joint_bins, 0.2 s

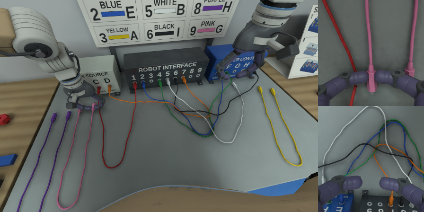R joints 153 33 -125 113 -74 44 71, 347 -277 174, 0 -1 -100, 0 100 -1, 22, tips 0 -20 129, 0 19 130. L joints 119 17 -125 91 -63 24 72, 443 203 2, 0 0 -100, 1 100 0, 7, tips 0 13 129, 0 -11 130. Torso joints 375. Base. Camera 108 -14 415, 59 -11 -80, -18 -98 0

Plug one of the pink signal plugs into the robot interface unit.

128 128 128 128 128 128 128 45 128 128 128 128 128 128 140 128 133 127 118 140 129 0 128 128 128 128 128 128 128 128 128 128
